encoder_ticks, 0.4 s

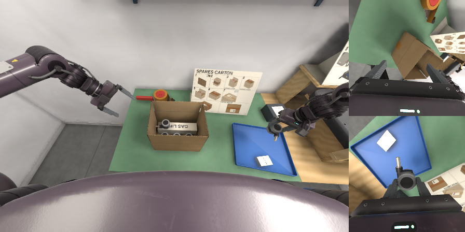R joints 95 95 -103 100 -74 -3 -54, 390 -516 965, 14 0 -99, 51 86 7, 49. L joints 107 70 -112 103 -63 34 -23, 463 239 1045, -2 -58 -82, 48 -72 50, 110. Torso joints 790. Base. Head 0 57. Camera 124 -1 1487, 54 0 -84, 0 -100 0
3128,3129,880,3190,1203,2018,1435,49,3264,2846,779,3222,1336,2431,1790,110,790,0,0,2048,2047,2700

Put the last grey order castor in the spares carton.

3136,3053,942,3354,1167,1985,1876,39,3264,2847,779,3223,1336,2431,1791,110,790,0,0,2048,2047,2700
